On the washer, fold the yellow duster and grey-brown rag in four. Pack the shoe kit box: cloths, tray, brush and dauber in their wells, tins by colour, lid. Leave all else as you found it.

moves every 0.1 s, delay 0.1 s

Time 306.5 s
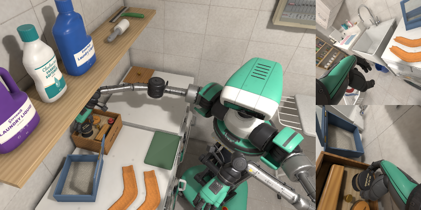C544 R399732445491599509432500427060t515508624i524583626m506583625r489543556l478541551e498692484 L541707333493600495577509563029t515475625i523431625m506431625r490460567l479461559e637683311

R499514501
R500514500
R500513500
R500511500
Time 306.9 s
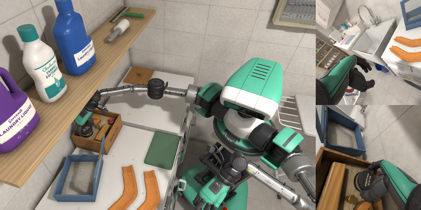C544 R399737445491599509432500427060t515508624i524583626m506583625r489543556l478541551e498694484 L541708333493600495577509563029t515475625i523431625m506431625r490460567l479461559e637683311

R500508500
R501505500
hold
hold
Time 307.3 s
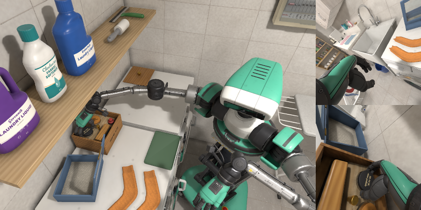C544 R399741445491599509432500427060t515508624i524583625m506583625r489543556l478541551e497696484 L541708333493600495577509563029t515475625i523431625m506431625r490460567l479461559e637683311

hold
R500500500500500500500t500509500i499495500m500496500
Rt500503500i500498500m500499500
Rt500499500i500501500m500501500
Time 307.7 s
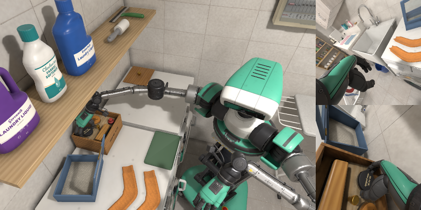C544 R399741445491599508432500427060t515508624i524583626m506583625r489543556l478541551e498696485 L541708333493600495577509563029t515475625i523431625m506431625r490460567l479461559e637683311

Rt500499500i500502500m500501500
Rt500499500i500503500m500502500
Rt500498500i500503500m500502500
hold
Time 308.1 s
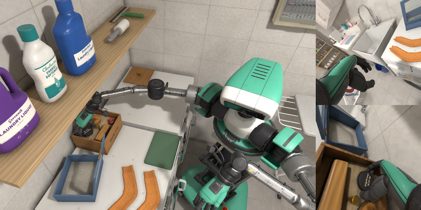C544 R399741445491599508432500427065t515506624i524586626m506585625r489543556l478541551e498696485 L541707333493600495577509563029t515475625i523431625m506431625r490460567l479461559e637683311

R500499500i500502500
R500498500t501500500
Rt500501500m500502500r500500501l500500501
R500498500r500499502
Rr500498506l501498505
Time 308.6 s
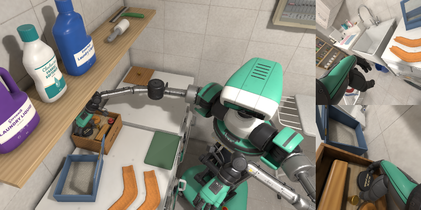C544 R399741445491599508432500427067t515505624i524587626m506586625r490542557l478542552e498696485 L541708333493600495577509563029t515475625i523431625m506431625r490460567l479461559e637683311

Rt500501500r500499504l501499503
Rl501497504
Rr500500502l501498503
hold
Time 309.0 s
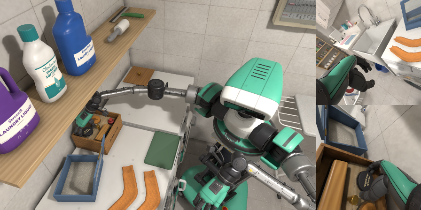C544 R399741445491599508432500427067t515506624i524587626m506587625r490541561l479539556e498696484 L541707333493600495577509563029t515475625i523431625m506431625r490460567l479461559e637683311

R501496500r500500502
R501489500r500500502l500501501
R501477500r500500502
R502464500r500500502l500501501e501483497
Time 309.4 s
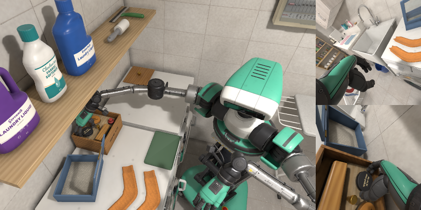C544 R399738445491599508432500427067t515506624i524587626m506587625r490541564l479538558e498695485 L541708333493600495577509563029t515475625i523431625m506431625r490460567l479461559e637683311

R508459498l500500501
R518461495
R531472491
R543484488
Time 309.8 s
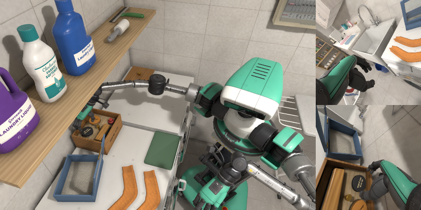C544 R403723443491599509432500427067t515506624i524587626m506587625r490541565l478539559e499689487 L541708333493600495577509563029t515475625i523431625m506431625r490460567l479461559e637683311

R553495485
R562500482
R567502481499500499500
R567502484
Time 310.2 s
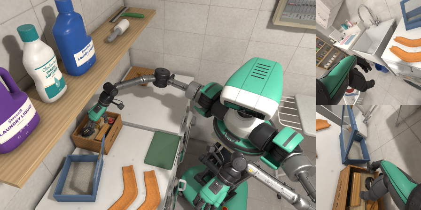C544 R425721437490599509432500427067t515506624i524587626m506587625r490541565l478539559e505690504 L541708333493600495578509563029t515475625i523431625m506431625r490460567l479461559e637683311

R560503493499502499500
R546505512499504499500
R532507533499507499500
R518509553499509499500
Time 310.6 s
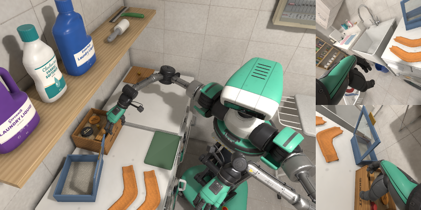C544 R447722437490599508429498430067t515506624i524587626m506587625r490541565l478539559e514694517 L541708333493600495578509563029t515475625i523431625m506431625r490460567l479461559e637683311

R510509565498510499500e539523534 Le500500499
R506510570498511499500e541525530 Le500500499
R506510570499511499500e541525524
R506507569499511500500e542522521
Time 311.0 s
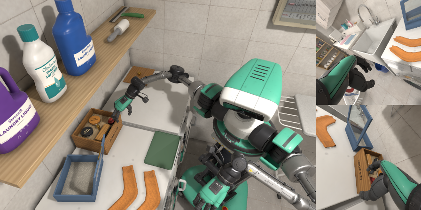C544 R451726462491599506420497441067t515506624i524587626m506587625r490541565l478539559e529703530 L541708334493600495577509563029t515475625i523431625m506431625r490460567l479461559e637684311

R507509570499511500500
R507510571499511500500
R506509570499511500500
R505509569499511500500e532516506
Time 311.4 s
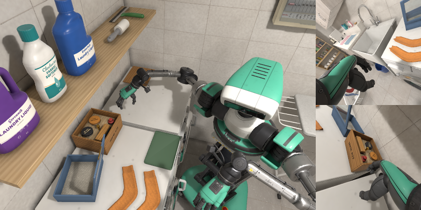C544 R454729490491599506412495453067t515506624i524587626m506587625r490541565l478539559e546711538 L541708334493600495577509563029t515475625i523431625m506431625r490460567l479461559e638683311

R506509569499511500500
R506509569498511500500
R507508569498511500500
R506509569499511500500e517508500
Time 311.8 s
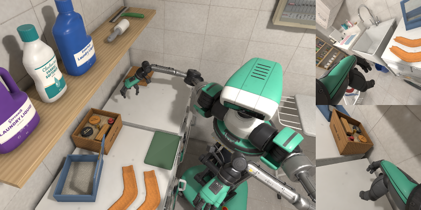C544 R456733517492600504406494467067t515506624i524587626m506587625r490541565l478539559e558716540 L541707333493600495577509563029t515475625i523431625m506431625r490460567l479461559e638683311

R506509569499511500500e513508499 Le498503498
R506509568499511500500e508506499
R507509569499512500500
R506508568499512501500
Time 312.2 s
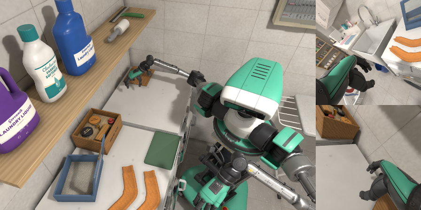C544 R459736545492600503402493482067t515506624i524587626m506587625r490541565l478539559e563719540 L541708333493600495578509563029t515475625i523431625m506431625r490460567l479461559e637684311

R506508569499511501500
R506509569499511501500
R506509569499511500500
R506509568500511500500
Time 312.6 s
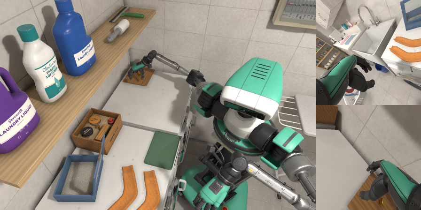C544 R461740573492600501400492498067t515506624i524587626m506587625r490541565l478539559e562718540 L541707333493600495577509563029t515475625i523431625m506431625r490460567l479461559e637684311

R505507565500511500500
R505506557500510501500
R503505545500508501500
R502503527
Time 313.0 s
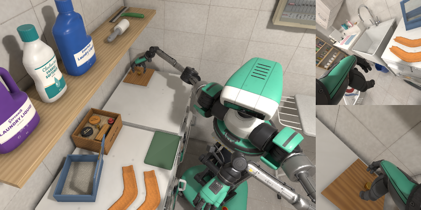C544 R464743597491600500401491512067t515506624i524587626m506587625r490541565l478539559e552712539 L541707334493600495577509563029t515475625i523431625m506431625r490460567l479461559e637684311

R500501512501502500500
R499499504
hold
R499499500
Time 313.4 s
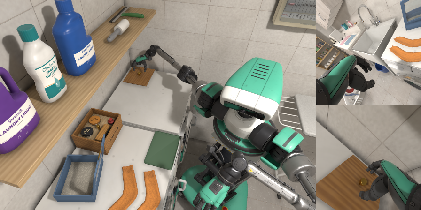C544 R464744603491600501401491515067t515506624i524587626m506587625r490541565l478539559e546708538 L541707333493600495577509563029t515475625i523431625m506431625r490460567l479461559e637684311

hold
hold
hold
R499504500t500505500i500497500m500496500
R499509501t500510500i500491500m500490500
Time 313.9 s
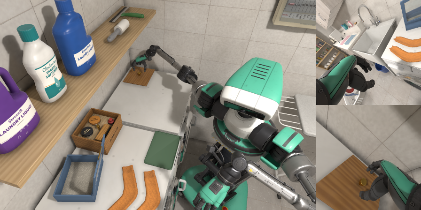C544 R464744603491600501402491515066t515506624i524587626m506587625r490541565l478539559e546708538 L541707333493600495577509563029t515475625i523431625m506431625r490460567l479461559e637684311

R498516502t500512500i500488500m500488500
R498520503500499500500t500502500i500499500m500499500
R498521502t500507500i500498500m500498500r500500499l501501499
R499518502t500502500i500497500m500497500r500500501l501500500
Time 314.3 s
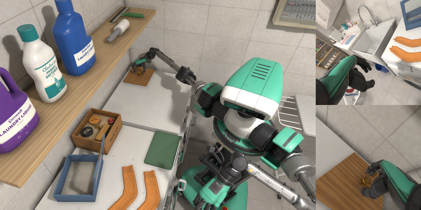C544 R463751603491600501401491514049t515515624i524579626m506579625r490541565l478539559e544709537 L541707333493600495577509563029t515475625i523431625m506431625r490460567l479461559e637684311

R499513501t500503500m500495500
R500508500t500501500i500498500m500498500
Rt500507499i500497499m500497499r500500499l500500499
Rt501512499i500495499m500495499r500500497l500500497
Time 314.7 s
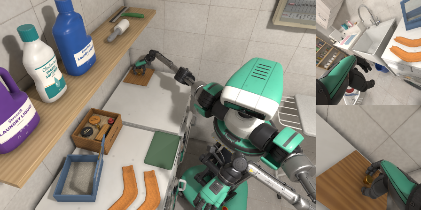C544 R463754603491600501401491514042t514519624i524576626m506575625r490541566l479539559e542710536 L542707333493600495577509563029t515475625i523431625m506431625r490460567l479461559e637684311

Rt501500500i500499500m501500500r500499500l500500501
Rt501498501m500502501r500500501l500500501
Rt501495501r500500502
Rt501502501i500495500m500495500
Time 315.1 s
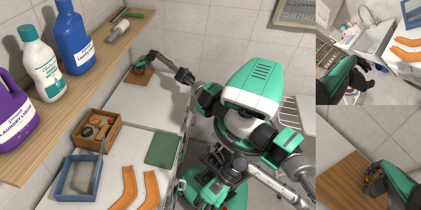C544 R463754603491600501401491514037t514522624i524574625m506574625r490540566l479539559e542710536 L542708333493600495577509563029t515475625i523431625m506431625r490460567l479461559e637684311

Ri500495500
Rt501504501i500495500
Rt501504500i500495500m500495500
Rt501505500i500495500m500495500
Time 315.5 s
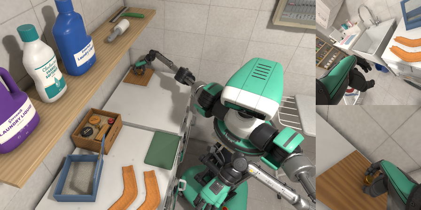C544 R463754603491600501401491514030t514523625i524569625m507569625r490540566l479539559e542710536 L542707333493600495577509563029t515475625i523431625m506431625r490460567l479461559e637684311

Rt501506500i500495500m500495500
Ri500495500m500499500
Rt501507500i500499500
Rt501509499m500500499
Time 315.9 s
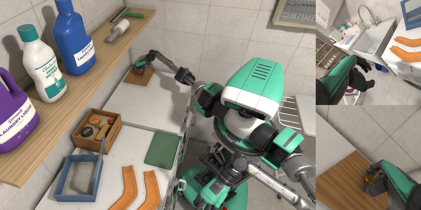C544 R463754603492600501401492514026t514524625i524564626m507566626r490540566l479539559e542710536 L542708333493600495577509563029t515475625i523431625m506431625r490460567l479461559e637684311

Rt501509499
Rt501509499
hold
Rt500507500
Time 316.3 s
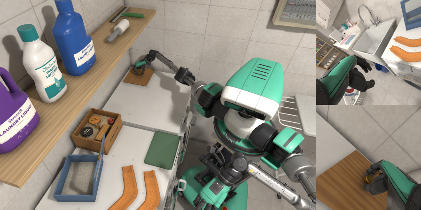C544 R463754603492600501401492514020t515530625i524565626m507567625r490540566l479539559e542710536 L542708333493600495577509563029t515475625i523431625m506431625r490460567l479461559e637684311

Rt500503499i500498500
Rt501508498i499496499m500497499r500500499
R499505502t501513496i499493498m499494498r500500497l501501498
Rt502516495i499492498m499493498
Ri499493498r500500497l501501497
Ri499493498r500500497
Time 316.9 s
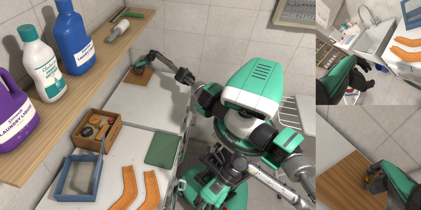C544 R463755603492600501401492514016t515533624i524563625m506564625r490540564l479539558e542710536 L542707333493600495577509563029t515475625i523431625m506431625r490460567l479461559e637684311

Ri498492498l500500498
Rt501514496r500500497l500500498
Rm500495498l500500498
hold
Rr500501497l500501498
hold
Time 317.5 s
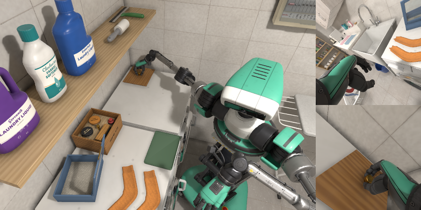C544 R463755603492600501401492514015t515534624i524563626m506564625r490540560l479540554e542710536 L542707333493600495577509563029t515475625i523431625m506431625r490460567l479461559e637684311

hold
Rr500501498l500501498
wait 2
Rr500502499
R499503502
R499502502
R499500502
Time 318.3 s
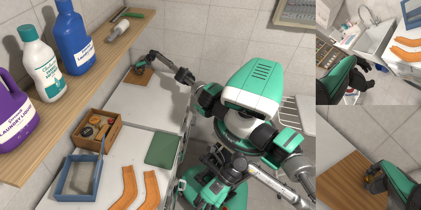C544 R463755603492600501401492514015t515534624i524563626m506564625r490543556l478542551e542710536 L542707333493600495577509563029t515475625i523431625m506431625r490460567l479461559e637684311

R499497501
R499493500t500513496i499492497
R498484496
R497476490
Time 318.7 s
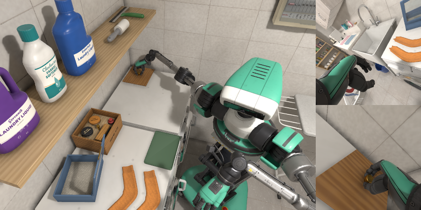C544 R463754604492600501401492514014t514534624i524563626m506564625r490543555l478542551e542710537 L541707334493600495577509563029t515475625i523431625m506431625r490460567l479461559e637684311

R494470480
R492467471
R489465464
R487465461
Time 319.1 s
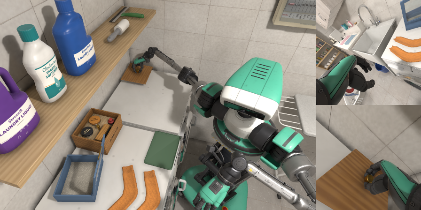C544 R461744597491600502401491514013t513535624i524562625m506564625r490543555l478542551e549711539 L541707334493600495577509563029t515475625i523431625m506431625r490460567l479461559e637684311

R486467458
R486471455
R485477451499500501500t503512497e504502500
R483484447e503504499
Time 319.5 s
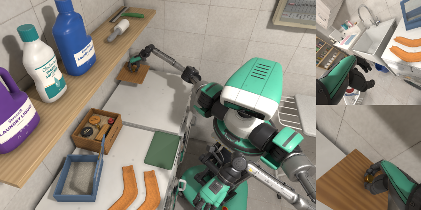C544 R455731580491600502401491514013t513535624i524562625m506564625r490543555l478542551e554710540 L541707334493600495577509563029t515475625i523431625m506431625r490460567l479461559e637684311

R482488443500500502500e500502500
R481490442e498500499
R482490442499500502500
R481490442
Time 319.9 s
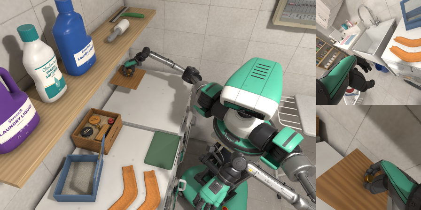C544 R448727558490599502402489514013t514535624i524562625m506564625r490543555l478542551e554711540 L541707334493600495577509563029t515475625i523431625m506431625r490460567l479461559e637684311

R482491442499499501500
R482491441500499501500
R482491441500500502500e481495494
R481491442499500502500
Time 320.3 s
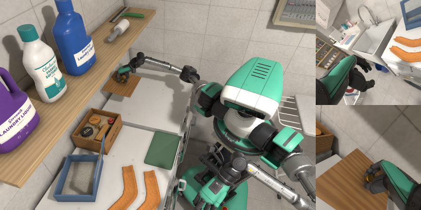C544 R441724535488599501402488514013t514535624i524562625m506564625r490543555l478542551e549709539 L541708334493600495577509563029t515475625i523431625m506431625r490460567l479461559e637683311

R481492442
R482494442
R482497441500500501500
R482498441
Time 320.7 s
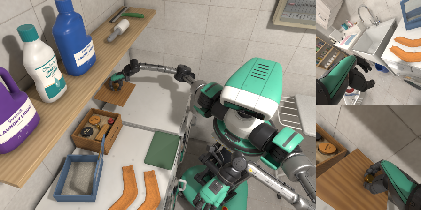C544 R433721512487599500402487514013t514535624i524562625m506564625r490543555l478542551e539705536 L541707333493600494577509563029t515475625i523431625m506431625r490460567l479461559e637684311

R481498441
R481499441
R482499442
R482499442
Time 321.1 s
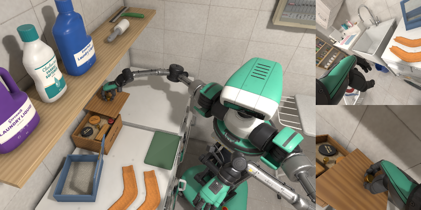C544 R425721488486599500402486514013t514535624i524562625m506564625r490543555l478542551e526700529 L541707333493600494577509563029t515475625i523431625m506431625r490460567l479461559e637684311

R482498442
R482498442
R484499448e472488467
R487501456
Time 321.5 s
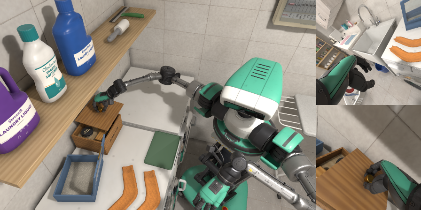C544 R418722465486599500402486514013t514535624i524562625m506564625r490543555l478542551e513695516 L541707333493600494577509563029t515475625i523431625m506431625r490460567l479461559e637684311

R491501471
R496502484
R499501495
hold
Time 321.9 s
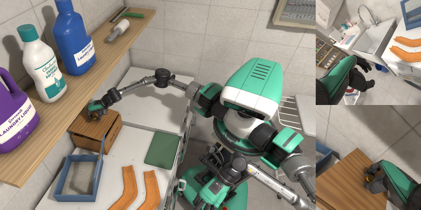C544 R413723452486599501402486514013t514535624i524562625m506564625r490543555l478542551e506692506 L541708333493600495577509563029t515475625i523431625m506431625r490460567l479461559e637684311

hold
hold
hold
hold
hold
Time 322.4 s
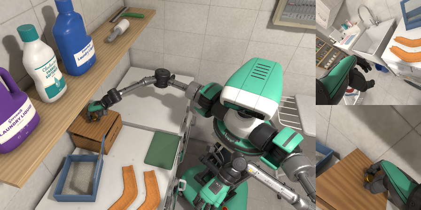C544 R413723452486599500402486514013t514535624i524562625m506564625r490543555l478542551e506693506 L541708333493600495577509563029t515475625i523431625m506431625r490460567l479461559e637684311

R501497501
hold
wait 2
R501500500500500499500
R501501500500500497500m501494497
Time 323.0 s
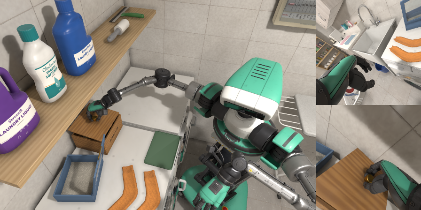C544 R413723452486599500402486514013t514535624i524562625m506564625r490543555l478542551e506693507 L541708333493600495577509563029t515475625i523431625m506431625r490460567l479461559e637684311

R501504500500500496500
R500505500500500495500
R501507500500500496500
R501506500500500497500
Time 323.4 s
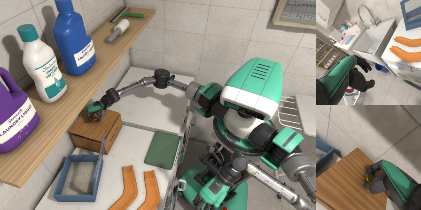C544 R414725452492600500401492514013t515535624i524562625m507563624r490543555l478542551e506692505 L541708333493600495577509563029t515475625i523431625m506431625r490460567l479461559e637684311

R502505502
R503503502500500499500
R503502502500500498500
R501503501
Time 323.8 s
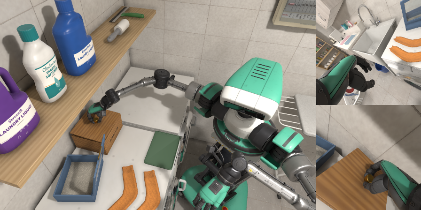C544 R414728452494600500401495514013t515535624i524562625m507564624r490543555l478542551e505693505 L541707333493600495577509563029t515475625i523431625m506431625r490460567l479461559e637684311

R499502500501500498500
R499502499501500497500
R499502500
R500502500500500498500
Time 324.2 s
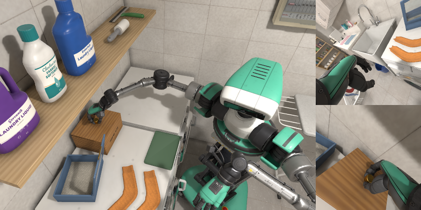C544 R414729452499600501401499515013t515535624i524562625m507564624r490543555l478542551e505693504 L541708333493600495577509563029t515475625i523431625m506431625r490460567l479461559e637684311

hold
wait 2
R500500500
R500502500
hold
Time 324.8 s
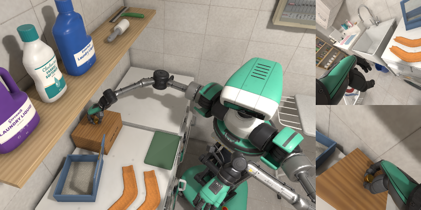C544 R414729452500600501401500515013t515535624i524562625m507564625r490543555l478542551e504693503 L541707333493600495577509563029t515475625i523431625m506431625r490460567l479461559e637684311

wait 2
Rt500505498i499496499m500497499
Rt500501500i500500501m500500501
R500501500t500499500i500501500m500501500
R500500500t500498501i500502500m500502500
Rt500497500i500502499m500502499
R500499500t500496500i500503499m500503499
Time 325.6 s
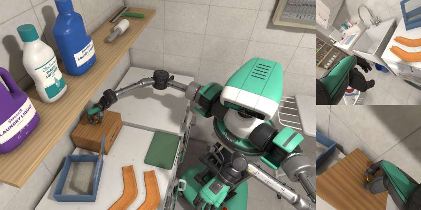C544 R414729452500600501401500515016t514534624i524564625m507566625r490543555l478542551e504693503 L541708333493600495577509563029t515475625i523431625m506431625r490460567l479461559e637684311

Rt501487500i500509500m500509500r500498504l500499503
R500498500t501483500i500510501m500510501
Rt500488500i500506501m499507501r500498507l501498506
Rt500496500m499501500r500500504l500499504
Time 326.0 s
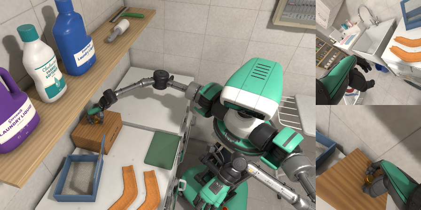C544 R414729452500600501401500514039t515520624i524573625m507575625r490542559l478541553e504693503 L541707333493600495577509563029t515475625i523431625m506431625r490460567l479461559e637684311

Rm500498500r500500504l500500503
Rm500498500l500500502
Rr500500502
R501497500t500495500i500506500m500505500
R501491500t500494500m500506500r500499502l501500501
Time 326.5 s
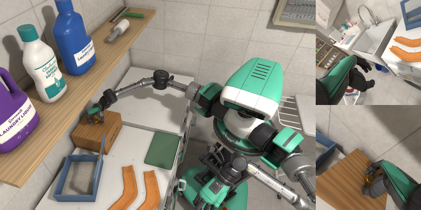C544 R414729452500600501401500515040t515519624i524574626m506574625r490541564l478540558e504693503 L541707333493600495577509563029t515475625i523431625m506431625r490460567l479461559e637684311

R503483501
R507476502
R517473503l500499501
R531476506
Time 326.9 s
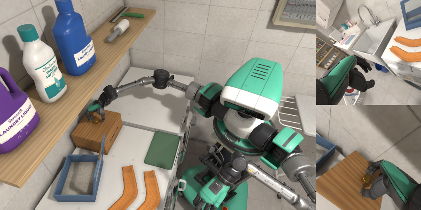C544 R416722453500600501401500515051t515514624i524579626m506580625r490540566l479540559e505692503 L541708333493600495577509563029t515475625i523431625m506431625r490460567l479461559e637684311

R545481508
R554485510
R559487510
R561488511
